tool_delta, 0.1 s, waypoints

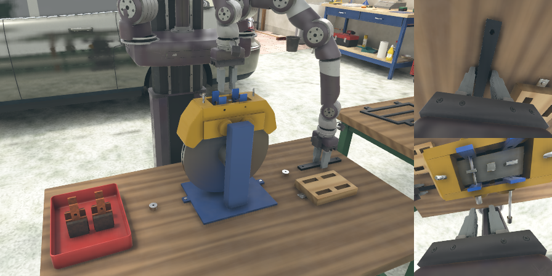R 68 330 1001, 1 100 0, -92 1 -38, 28. L 456 664 1095, 0 100 0, 37 -1 -93, 36. Base. Camera 1377, 1 46 89, 100 -1 0

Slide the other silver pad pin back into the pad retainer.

R500500487499499500500 L500500500499501500500 B500500500
